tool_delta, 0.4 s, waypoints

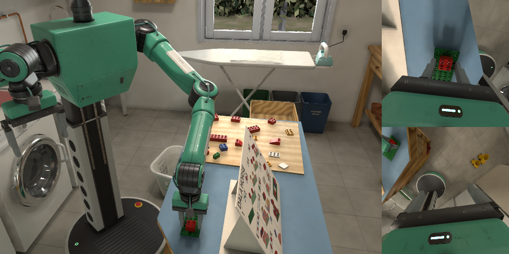R -386 428 671, 0 100 0, -71 0 -71, 110. L -13 813 750, 0 100 2, -98 0 18, 49. Base. Camera 840, -1 50 86, 100 2 0

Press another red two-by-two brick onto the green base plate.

R500500500500500500500 L451502472500500498500 B500500500
